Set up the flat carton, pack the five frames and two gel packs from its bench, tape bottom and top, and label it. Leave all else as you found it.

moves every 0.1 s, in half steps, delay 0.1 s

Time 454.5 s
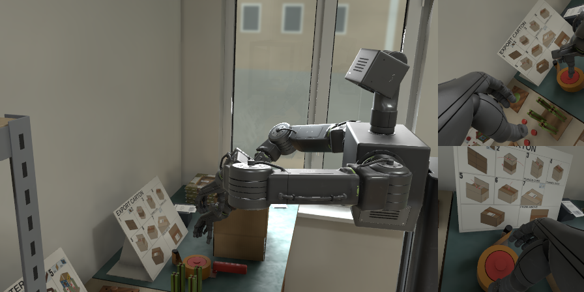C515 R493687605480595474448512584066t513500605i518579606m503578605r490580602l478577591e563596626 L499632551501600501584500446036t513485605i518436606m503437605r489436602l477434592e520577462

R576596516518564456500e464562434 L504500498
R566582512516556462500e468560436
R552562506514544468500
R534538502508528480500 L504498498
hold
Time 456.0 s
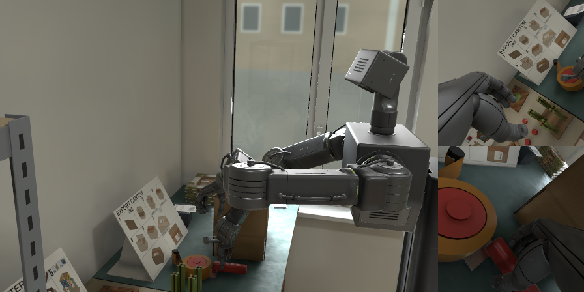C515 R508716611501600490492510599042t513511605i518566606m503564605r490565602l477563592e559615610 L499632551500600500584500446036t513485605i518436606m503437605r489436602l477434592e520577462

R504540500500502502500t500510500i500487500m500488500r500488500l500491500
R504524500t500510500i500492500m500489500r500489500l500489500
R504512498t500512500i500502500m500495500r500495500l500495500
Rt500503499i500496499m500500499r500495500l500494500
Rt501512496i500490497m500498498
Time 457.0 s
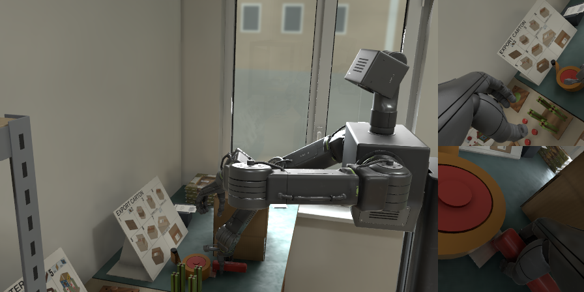C515 R509721611501600490493510599006t514530602i517551604m503546602r490547602l477550592e559619606 L499632551500600500584500446036t513485605i518436606m503437605r489436602l477434592e520577462

Rt501514495i500487496r500498499
Rt501517493i500486496m500498500
R502494498t501520492i500485495l500499500
R502486498t501522491i500484495m500496499
R502472498t501521491
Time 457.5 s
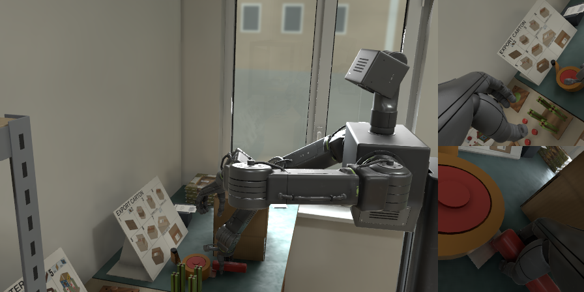C515 R509721611500599490493510599005t514530603i518550605m503544603r490546601l477549592e559619606 L499632551500600500584500446036t513485605i518436606m503437605r489436602l477434592e520577462

R502460498t500518493i499486495m500498499e492468520
R502450498t499514495i498488496m500501501
R502448498t498507498i498492498m500503502r500501501
R502450498t499505499i498493498
R502460498t501504499
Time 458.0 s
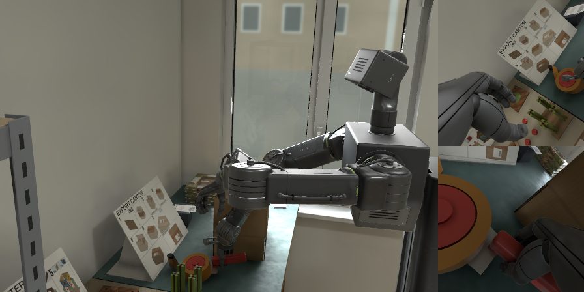C515 R508713611500600490493510599007t512528603i518551605m503545604r490546602l477549592e559612612 L499632551500600500584500446036t513485605i518436606m503437605r489436602l477434592e520577462

R504472500i499493498
R502484498t502504499
hold
Rt501506499i500492498
Rt501508498r500499500
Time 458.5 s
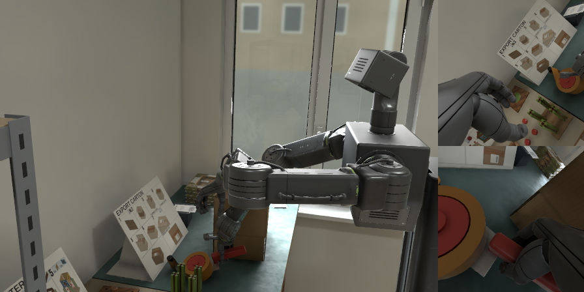C515 R509710611501600490493510599008t512528603i518550605m503545604r490546602l477548591e559610613 L499632551500600500584500446036t513485605i518436606m503437605r489436602l477434592e520577462

Ri499491497m500499499
Rt500503501i499493499m501492495r501491495l503492497
Rt502514497i499487495m501488492r502488493l504490496
Rm501488492r502488493l504490495
Ri500488495m500489491r501489492l505491495
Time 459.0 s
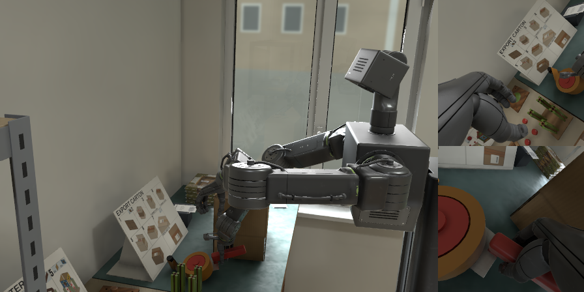C515 R508710611500600491493509599003t513528604i518548605m504538599r492537596l479542589e559610613 L499632551500600500584500446036t513485605i518436606m503437605r489436602l477434592e520577462

Rt501515496i500491497m500490491r500490492l505491494
Rt500516496m500490491l504491494
R504496500498500498500i499493498m500490491r501495496l504491494
Rt498515496i499493497m501490490r500497498
hold
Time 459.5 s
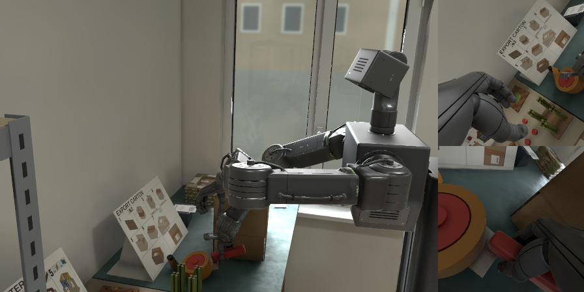C515 R508710611500600490492510599001t514527605i518547605m504534596r491532593l480537586e559610614 L499632550500600500584500446036t513485605i518436606m503437605r489436602l477434592e520577462

hold
R502498498
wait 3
Lt504498500i500497500m500499501
Lt524486498i501481499m500490502r500496500l500499500
Lt541468488i503464492m500471502r499480500l498493499
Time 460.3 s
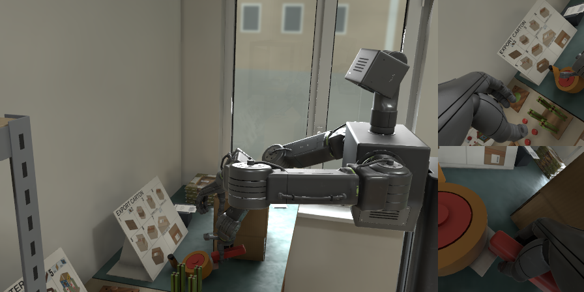C515 R509710611501600490492510599000t514527605i518547604m504534595r491532593l481536586e559610614 L499632550500600500584500446036t515484605i518435606m503436605r489436602l477434592e520577462

Lt541452473i504453481m500447489r498463495l494482495
Lt519444463i504461478m500448481r497452484l491470486
Lt495454466i502479485m500468484r497462481l492470481
Lt487473480i501491492m500488491l495481485
Lt489489493i500497496m500494494r499492492l498491492
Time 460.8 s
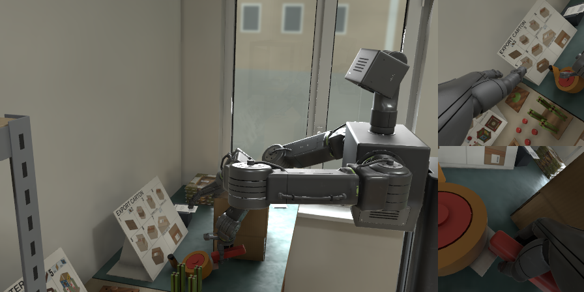C515 R509710611501600490492510599000t514527605i518547604m504534595r491532593l481536586e559610614 L499632551500600500584500446027t555420567i522383585m503377592r486384588l468403577e520577462

Lm500494494r500497496l499497496
R502488500 Lt497498499i500498497
R502474500 Lt498499500i501498497l500499498
R502456500 Ll500499498
R502438498
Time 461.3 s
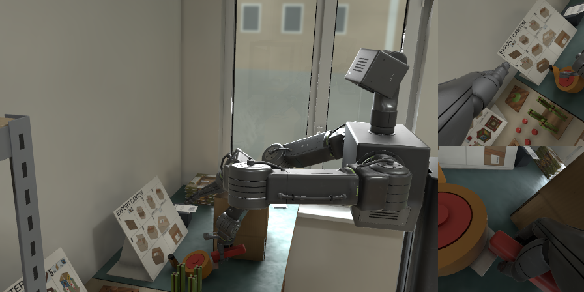C515 R508708611501600490493510599000t514527605i518547604m504534595r491532593l481536585e559608615 L499632551500600500584500446024t547413563i522381584m503371585r485379582l467398573e520577462

R500422496500496500500e500448530
R494408494500486500500e498436532 L502498498t500500499i500498497
R488398492498472498500 L500500500
R480386490498458496500 L498500500502500500500
R474376488500446496500 L496500502504500502500l500498498
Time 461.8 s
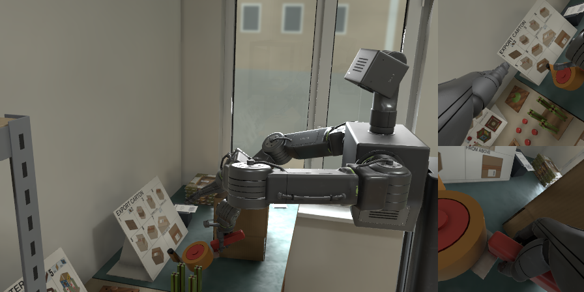C515 R507693610504599490484510598001t514527605i518547604m504534595r491531592l482535585e560596622 L499633551500600500584500446024t546413562i522381584m503371585r485379582l467398574e520578462

R470368490502440498500e514416534 L494500504
R468362494506436500500e518412532 L494500504504500502500t499499500
R466358498510436504500e522414532 L492500504504500504500l500499498
R466356504514438506500e530418530 L492500504504500504500t500499500l500499498
R466354508518440508500e528424524 L492500504504500504500
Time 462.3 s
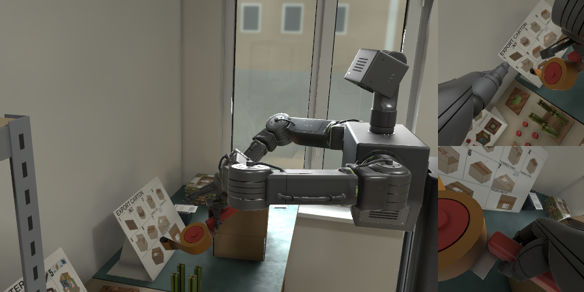C515 R501667609508600496447508584001t514527605i518547604m504534595r491531592l482535584e564579629 L497633552499600502584502446024t546412562i522381584m503371585r485379582l467397572e520578463

R466354514522444508500e532428522 L492500504504502504500l500499499
R468354520526446510500e536428520 L492500506504502504500t501501500l499499498
R468354524528450512500 L492500506504502504500
R470356528532454514500 L492500506506502504500t500500501
R472356532534456516500 L492500506506502504500
